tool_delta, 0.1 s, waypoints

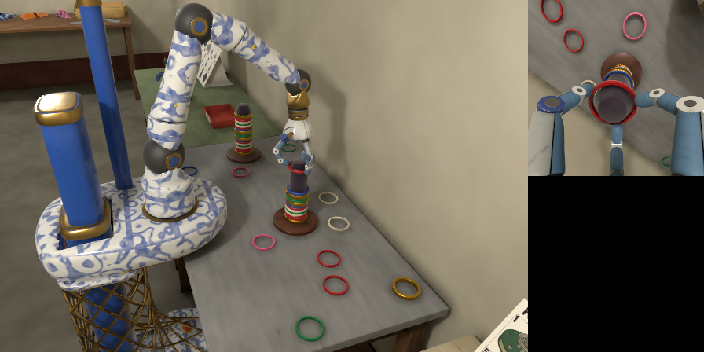R 116 619 1086, 6 99 -11, -49 12 86, 62, tips 0 -46 149, 29 19 134, -30 19 133. Base. Camera 837, 1 52 85, 100 -2 0

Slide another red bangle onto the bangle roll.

R499506547501499499485t500509499i495496498m505496498 B501500500
